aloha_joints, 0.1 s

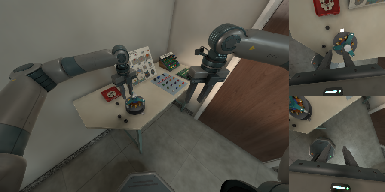R joints 106 56 -84 130 -71 98 -104, 438 -264 1008, 0 0 -100, 0 -100 0, 50. L joints 89 25 -82 102 90 -97 116, 585 70 917, 1 0 -100, 63 -78 1, 40. Torso joints 619. Base. Camera 137 -7 1347, 71 -5 -70, -7 -100 0
[1.560, 0.435, -1.437, 1.781, 1.578, -1.693, 2.021, 0.32, 1.847, 0.980, -1.471, 2.277, -1.239, 1.715, -1.811, 0.39, 0.619, 0.000, 0.000, 0.000]

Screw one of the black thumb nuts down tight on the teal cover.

[1.522, 0.564, -1.443, 1.951, 1.569, -1.680, 2.235, 0.32, 1.846, 0.981, -1.472, 2.277, -1.240, 1.715, -1.812, 0.39, 0.619, 0.000, 0.000, 0.000]
